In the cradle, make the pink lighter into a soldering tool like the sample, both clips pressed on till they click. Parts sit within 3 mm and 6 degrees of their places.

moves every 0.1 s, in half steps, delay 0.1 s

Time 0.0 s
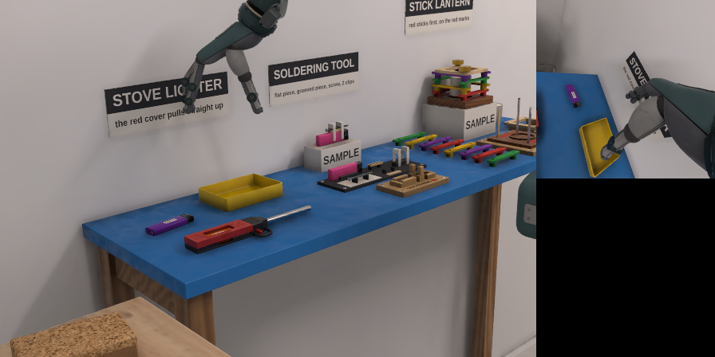C517 R479555534500600500403500526096t515488623i521606624m504606625e589475509

hold
B497500495
B488500481
R503498501 B477501462
R504496500 B468502447
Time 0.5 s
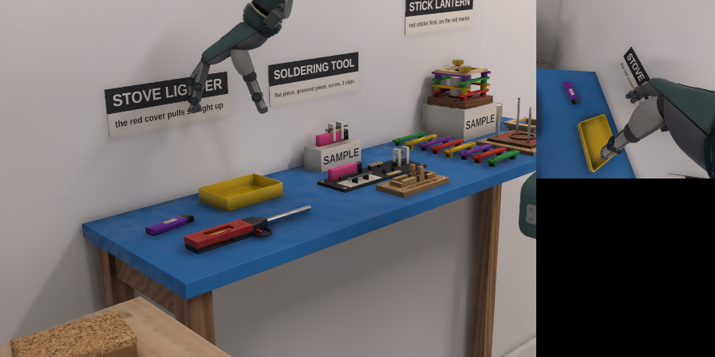C517 R485556540500600500405500531096t515488623i521606624m504606625e593475508

R503498501 B463502440
B462502440
R500500500 B466502445
B474501457
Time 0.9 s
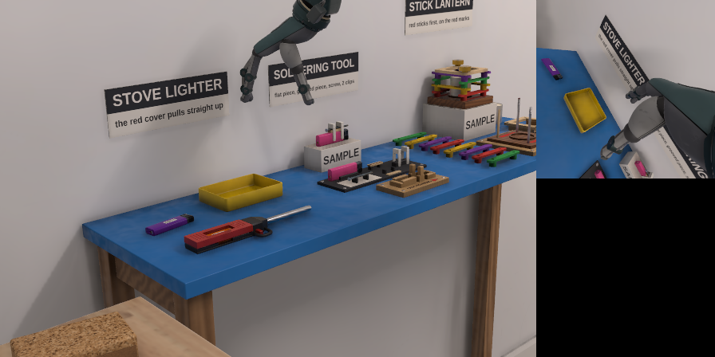C517 R506555554500600500412500548096t515488623i521606624m504606625e607475503

R499502503 B484501475
R497502499
R497502499
hold
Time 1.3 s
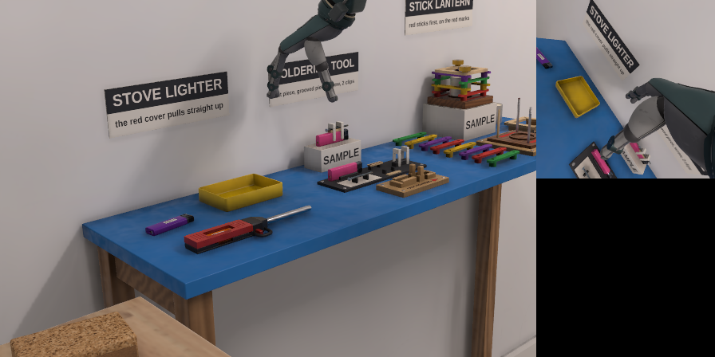C517 R512556556500600500414500552096t515488623i521606624m504606625e610475502

hold
hold
hold
Rt510499500i500497501m500496500
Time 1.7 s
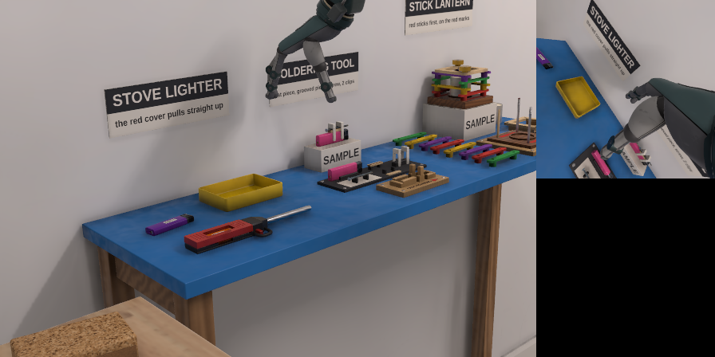C517 R512556556500600500414500552096t515488623i521606624m504606625e610475502

Rt524498498i500495501m500481500
Rt524498497i501481504m500474500
Rt523499496i502472503m499481503
Rt519500495i501472501m500474494
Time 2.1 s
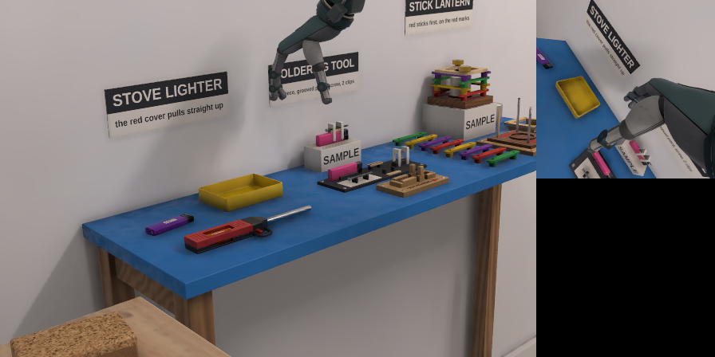C517 R512556556500600500414500552084t542486621i522587628m504583626e610475502

Rt518501495i499474498m501475492
Rt520502493i498478497m501476491
Rt520502492i499482497m501479487
Rt521503489m501480485
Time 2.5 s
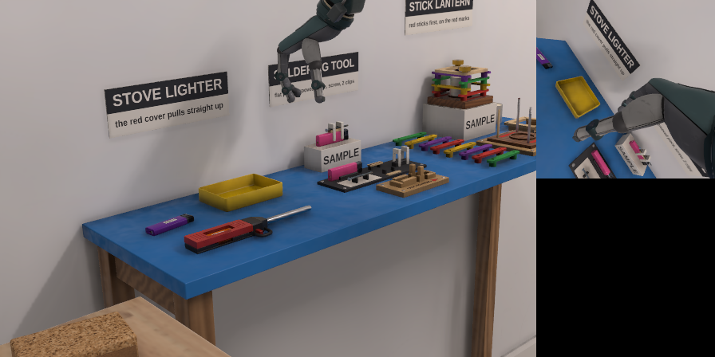C517 R512556556500600500414500552052t567488612i521556626m505552616e610475502

Rt520504488m500482484
Rt519505486m500485482
Rt518506486m500488481
R503500501t516506485m500493484
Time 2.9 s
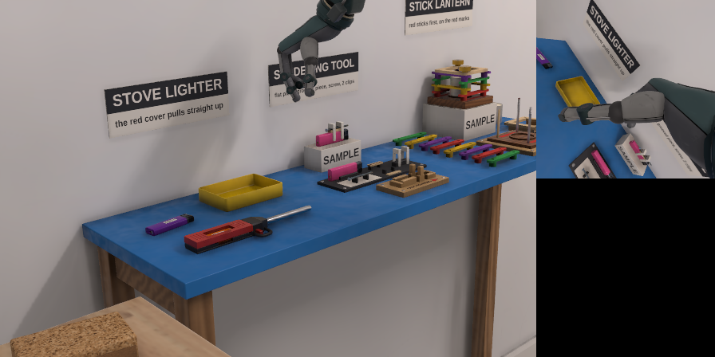C517 R512556556500600500414500552033t592494596i521552624m505531592e610475502

R511504502501502502500t514506486m500498488
R525510505502502503500t514507483m500501491
R544520510505504504500t512508483m500502492
R562528512506506506500t511509481m500503492
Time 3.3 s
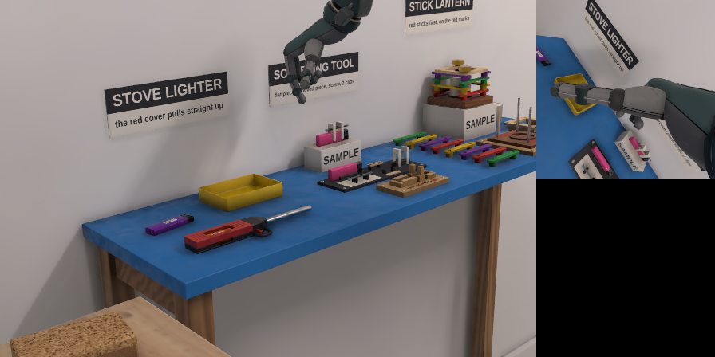C517 R517558558498600502415497553023t610502575i521552624m505530578e613473501

R583536518507510507500t510509481m500504493
R599544522508514509500t508509481m500504494
R608550521510514508500t506509481m500505494
R608552517510514508500t504508485m500505495
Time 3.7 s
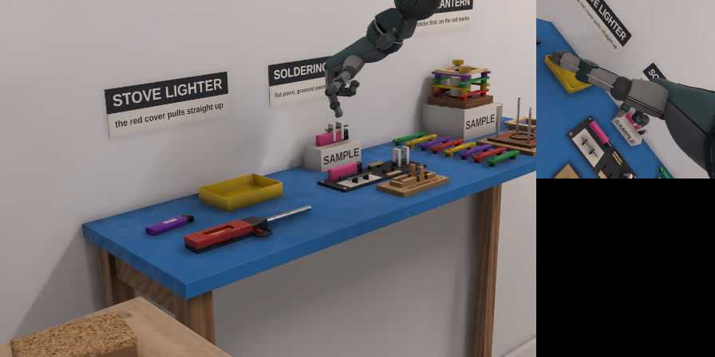C517 R536567562492599508421488560014t621514551i521552624m505535569e623469498

R596552510508512505500m500505495
R582550502507510503500
R556538498
R533524496502502499500
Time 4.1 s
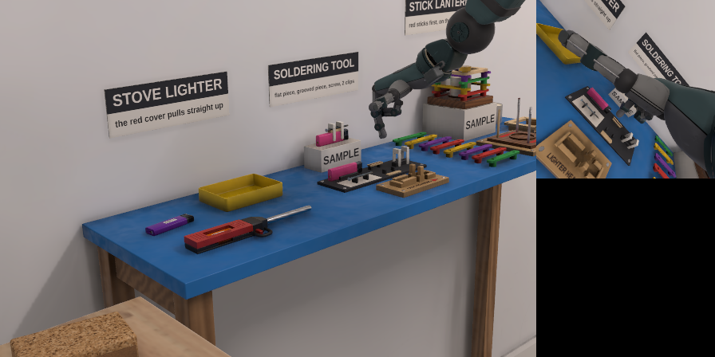C517 R553577563489598514426482565012t623519542i521552624m505540564e628467498

R518514498
R509508499
R504504500500500500500
R503502501
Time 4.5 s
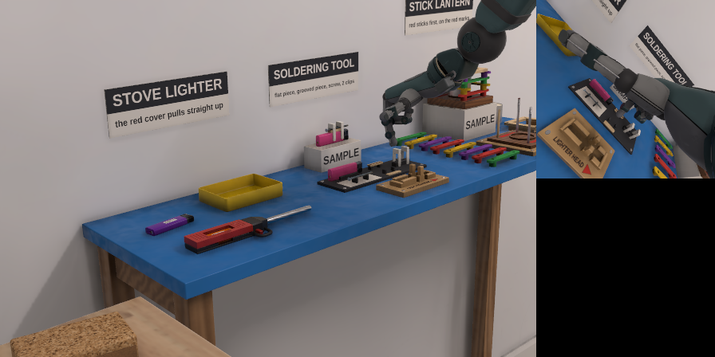C517 R556580562489598514426482565012t623519542i521552624m505540564e628467498

hold
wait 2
R500502504498502501500
R502508511497504502500
R505518518496510505500
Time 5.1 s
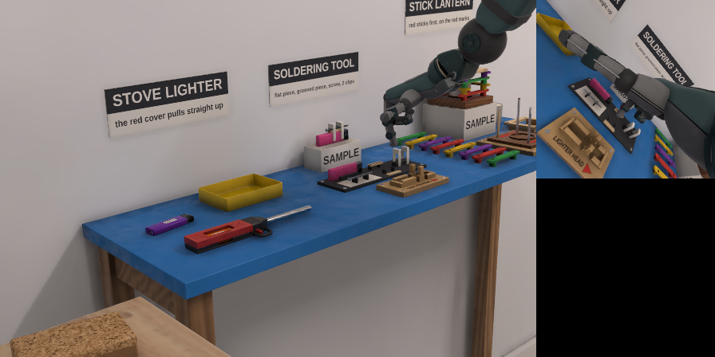C517 R556580563489598514427483566012t623519542i521552624m505540564e627468499

R506528525494512506500
R504546521496510505500
R502558515498506504500
R503548508
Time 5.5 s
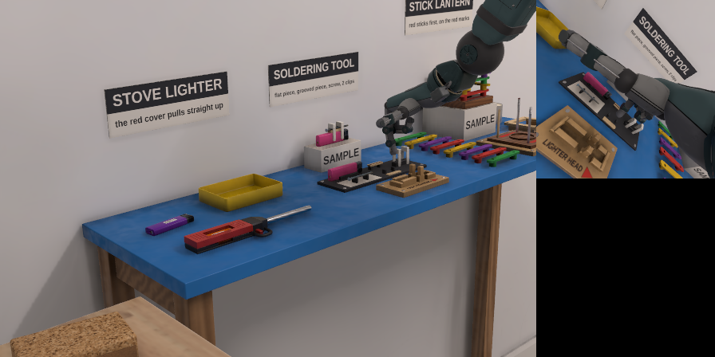C517 R557588567487598511433483572012t623519542i521552624m505540564e621472506

R502528503
R502512499500500500500
R500506500
R503504501i499501499
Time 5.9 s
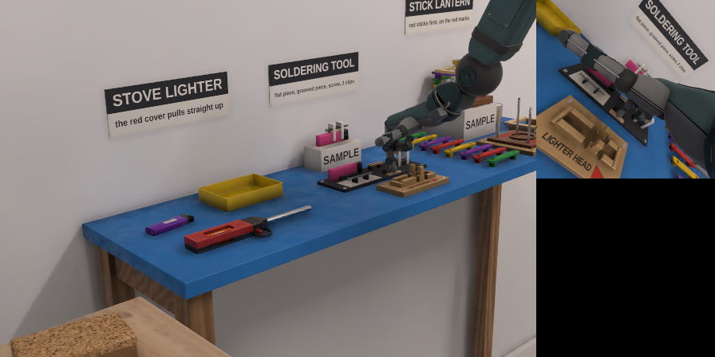C517 R557593568486598511434482573012t623519542i521551624m505540564e619473509

R507504503501500497500
R512502507i499502500
R515502512502500496500i500503501
R521502518504500495500i501503502
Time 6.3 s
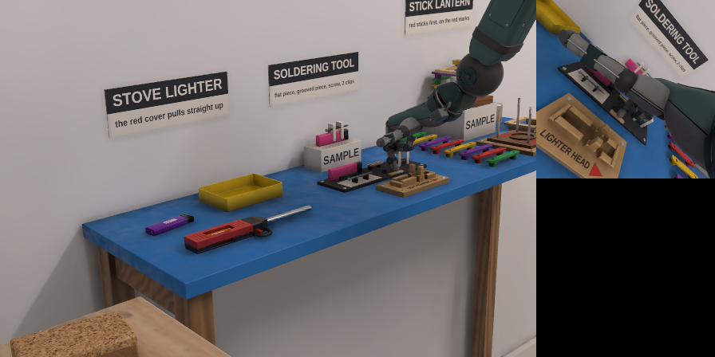C517 R558594569488598512434483573012t623519542i520552623m505540564e620473509

R526502522504502495500i502502502
R528502522504502495500
R529504524504502495500i501499501
R529504524504502495500i500498500
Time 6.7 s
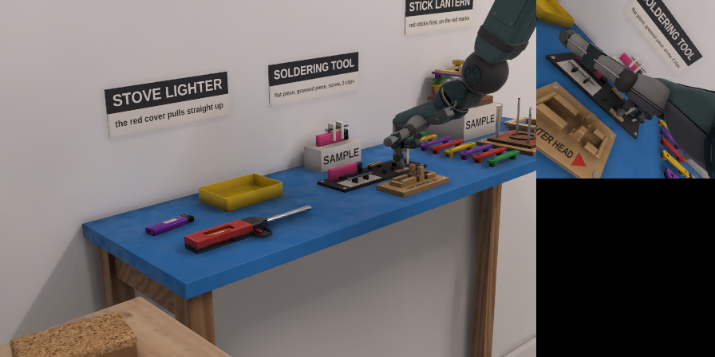C517 R563593573490598516434482573013t623519542i522554625m505540564e621473510

R528504525505500492500i499496499
R528504525505500492500i498497497
R527504523503502493500i497501498
R523504518502502496500i498505499
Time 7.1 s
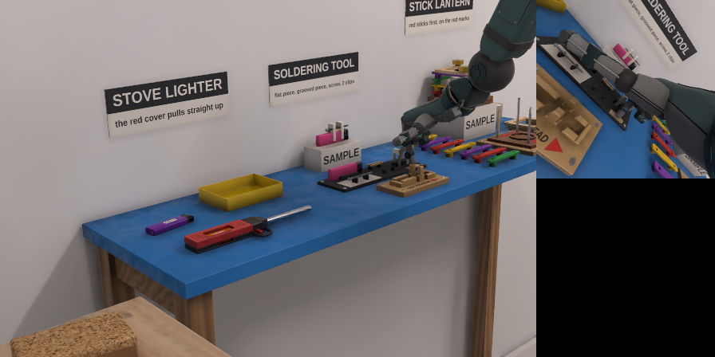C517 R568593578494598519433482573010t623519542i521549623m505540564e623473512

R516502514502500496500i499507501
R510502508i501507502
R506500506i504505503
R504498502i504497501
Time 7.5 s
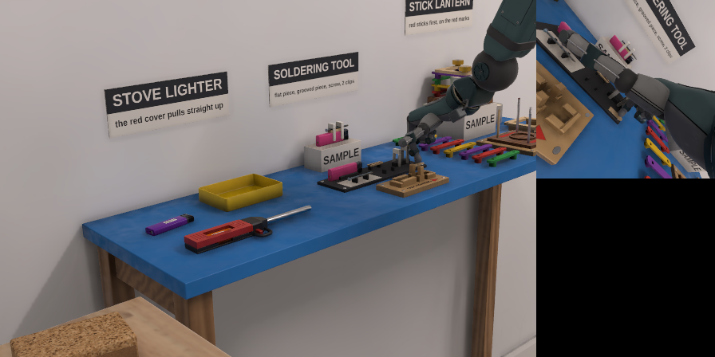C517 R571593581496598520433483573014t623519542i520555624m505540564e624473512

R501494502500500500500i502489499
R501480502i500488498
R501464502498502501500i498493498
R501456502489506502500i498502500
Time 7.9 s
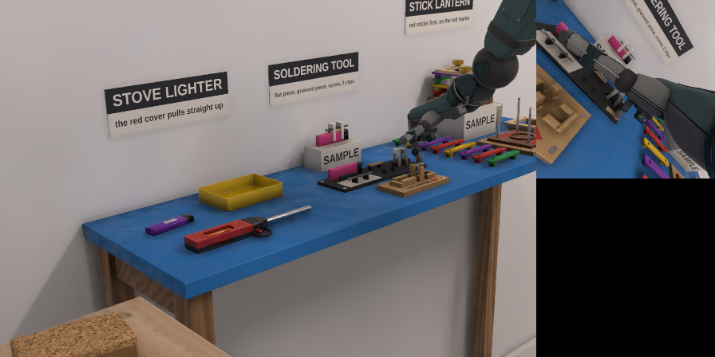C517 R571590581497598520434483573009t623519542i523546623m505540564e626471509

R499454503484510501500i499506501
R499466503486510500500
R500480500490506499500
R500490500496504500500
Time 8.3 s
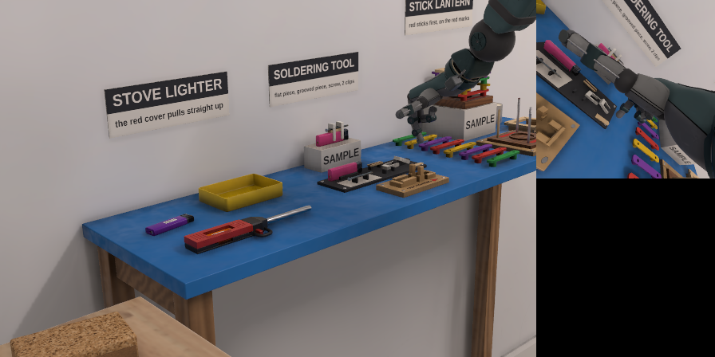C517 R571582581497599511439490578011t623519542i521551624m505540564e629469505

R500494500
hold
hold
hold
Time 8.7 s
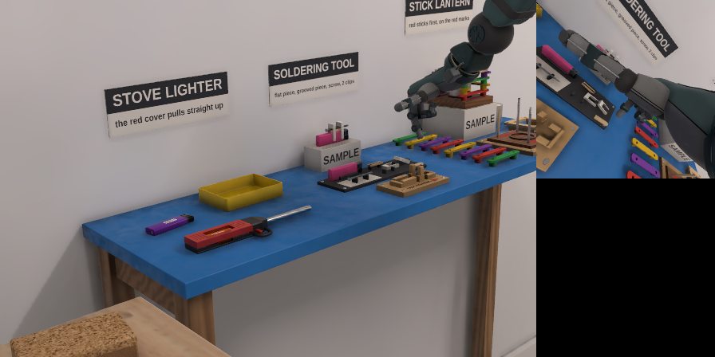C517 R571581581497600509439491579012t623519542i521551624m505540564e629469505

hold
R500504500
R499510498503500501500
R495520496507498503500
R493528493510496505500
R494540494510496505500
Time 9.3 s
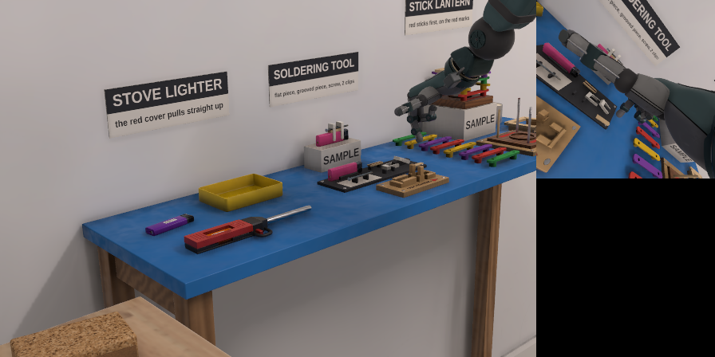C517 R571584580495599512439487578012t623519542i521551624m505540564e627470507

R495550496507498503500
R496540498
R499524498
R502510499
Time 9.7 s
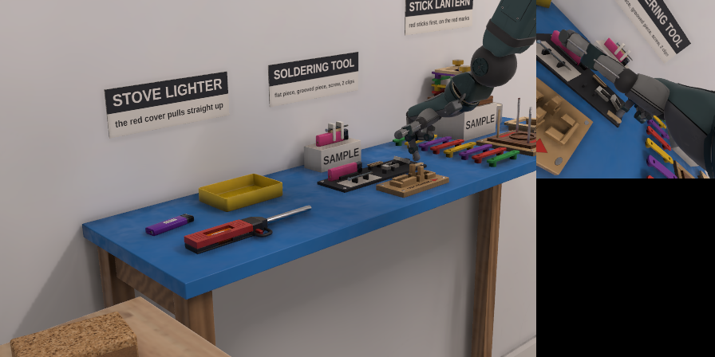C517 R570593580493598516438483576012t623519542i521551624m505540564e623473512

Ri499501500
R503506501i499502500
R505504504498502501500
R509504506499506503500i500503501
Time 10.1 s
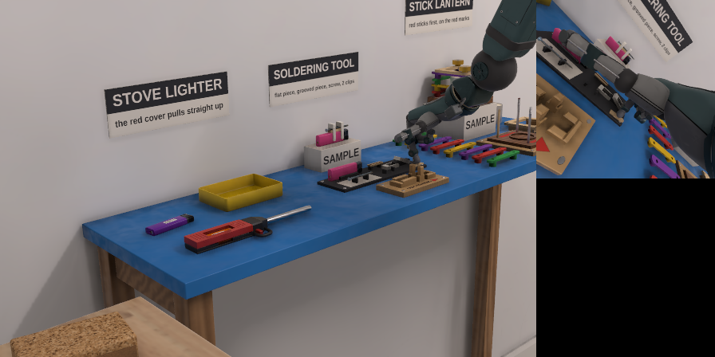C517 R570593580493598516438483577012t623519542i520551623m505540564e623473512

R510504508498506504500i500503502
R508504505i501503502
R507504503498502501500i501502502
R504502502i502500501
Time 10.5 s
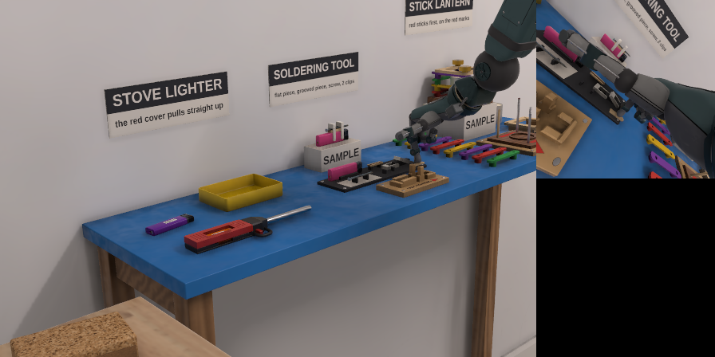C517 R571593581491598516441482579013t623519542i521553625m505540564e624473513

R504498502i501499500
R501482502499500498500i500498498
R497466499500500500500i499500498
R477468493509494506500i499499499
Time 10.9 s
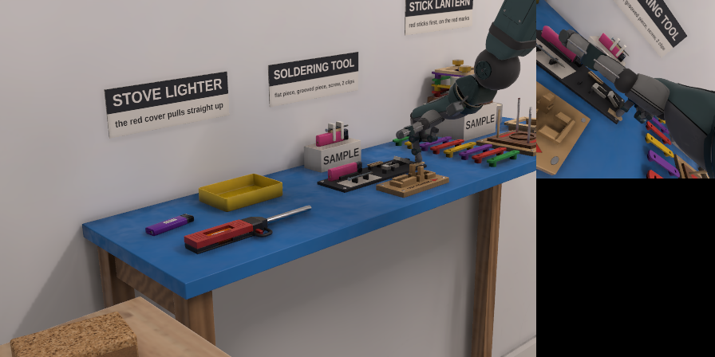C517 R571591581491598515442482579012t623519542i522551624m505540564e626472510

R454482487516488511500i499500500
R444496483519486511500
R447500484517488513500
R461502487514492510500
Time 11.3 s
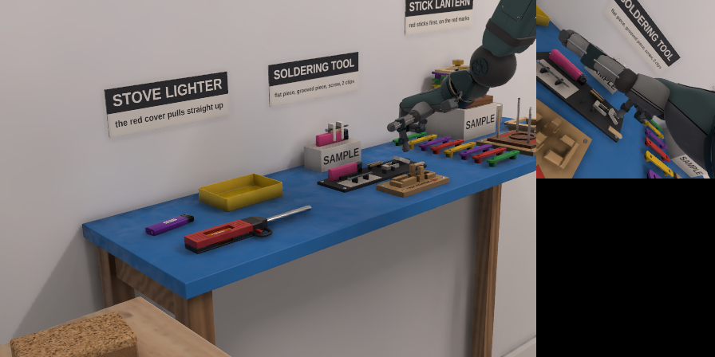C517 R562587579483595526437469572012t623519542i521551624m505540564e622473510

R475502490509494506500
R484500494
R492500498501498502500
R497500499
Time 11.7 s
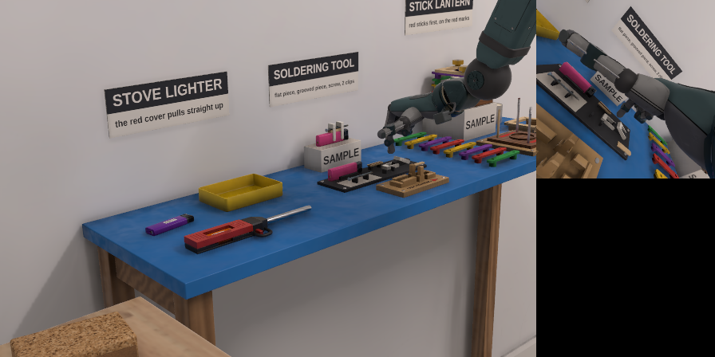C517 R557587577478593530436463567012t623519542i521551624m505540564e620474511

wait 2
R500500500
hold
R500504500
R500510500
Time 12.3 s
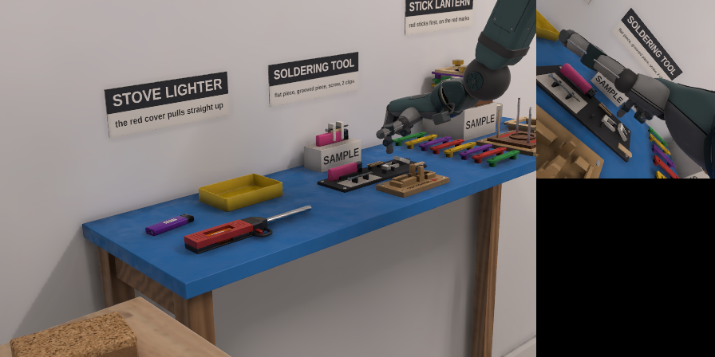C517 R556587577477593530436463567012t623519542i521551624m505540564e619474511

R500518500
R499524498
R499522498
R500514500
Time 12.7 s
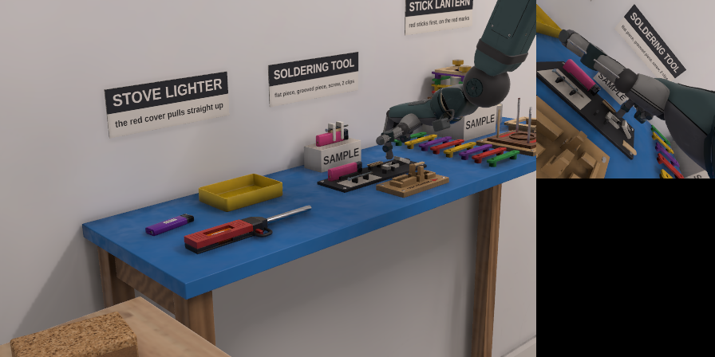C517 R556592577477593530436463567012t623519542i521551624m505540564e617476513

R500508500
hold
R499500498
R495500496
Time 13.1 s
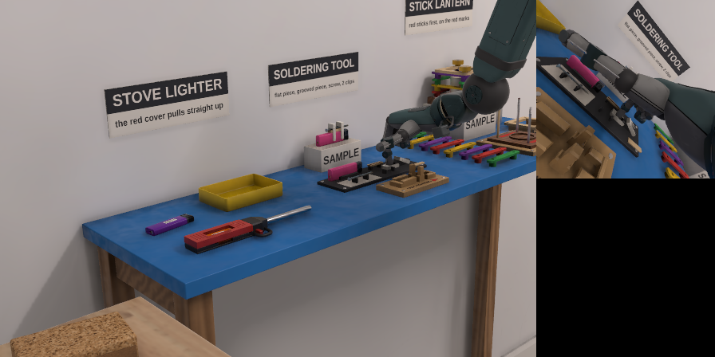C517 R556593577477593530436463567012t623519542i521551624m505540564e616477514

R490500492498498501500
R485500488
R480500484499496503500
R477500482499496503500
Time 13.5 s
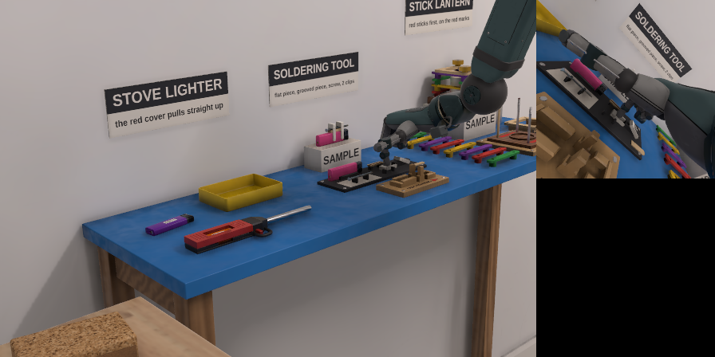C517 R554593575476593529435463567012t623519542i521551624m505540564e615477513

R477500482498496501500
R477500482497496502500
R481500486
R487500491498498501500
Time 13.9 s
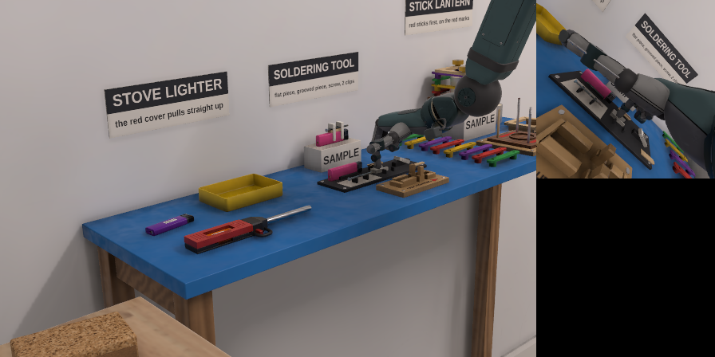C517 R549593571474593526434463565012t623519542i521551624m505540564e613477512

R493500493500498500500
R495498496
R497496499
R500490500
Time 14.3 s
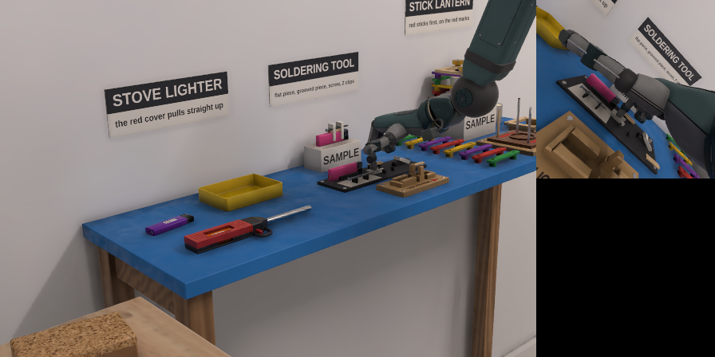C517 R547593570473593526433463564012t623519542i521551624m505540564e613477512

R500478500499500498500
R499468498494500494500
R496466500489498486500
R493470500484496479500
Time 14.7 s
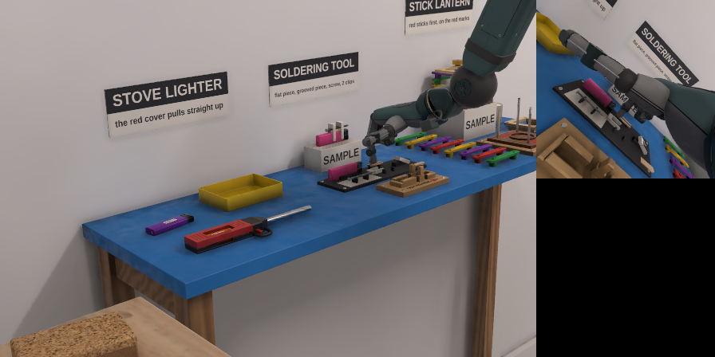C517 R547588570476594523432467565012t623519542i521551624m505540564e617474508

R491472501480496477500
R493474500482498479500
R496482500488498484500
R497488499492498491500
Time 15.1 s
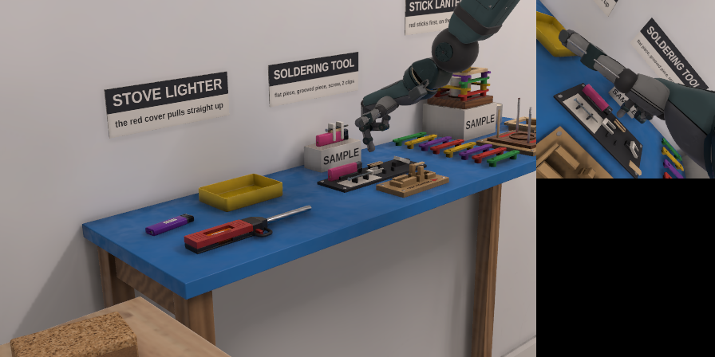C517 R546583569491599510426486566012t623519542i521551624m505540564e620472505

R497494499
R498498501498500497500
hold
R500500500
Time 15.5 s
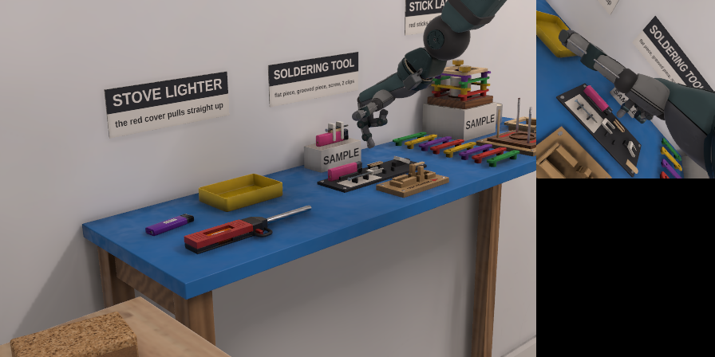C517 R546582569495600507425491566012t623519542i521551624m505540564e620472505

hold
hold
Ri500501501
Rt496493514i500508503m500500501
Rt480479542i499526505m501501503
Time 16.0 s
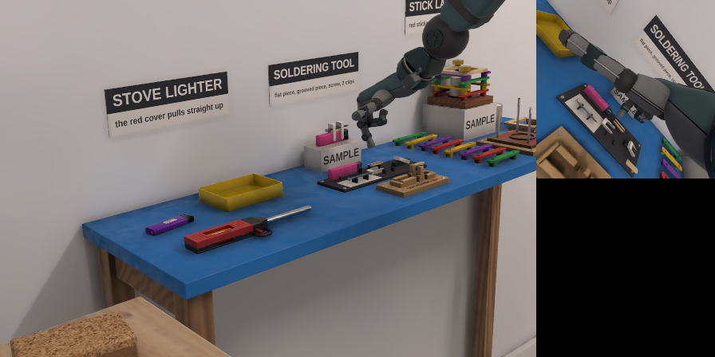C517 R546582569495600507426491566012t623519542i521552625m505540564e620472505

Rt456472561i497542501m501501505
Rt428476560i496543496m501503508
Rt413489540i496529495m500502506
Rm500502505
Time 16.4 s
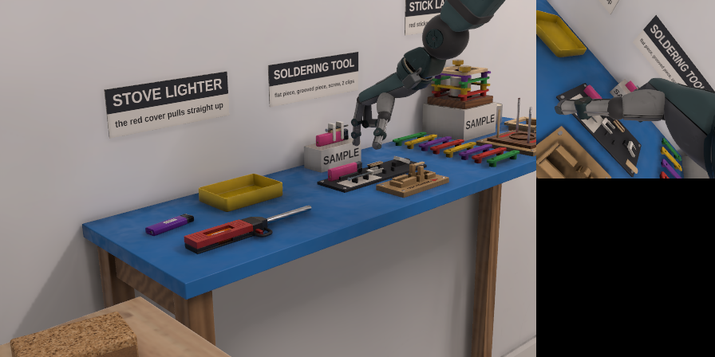C517 R546582569495600507425491566068t565487613i517598626m506542571e620472505

hold
Rt488501500
hold
R497500499t498515502i499485502
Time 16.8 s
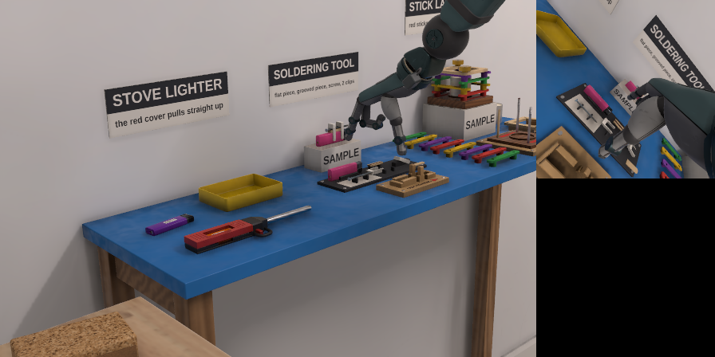C517 R546582569495600507426491566072t516488623i516606624m506543574e620472505

R492502498498502501500t499517500i499488502
R481504496494504502500t500515496i500485496
R466508491490506504500t500511490i500489490
R455512489486506504500t501511484i501487483
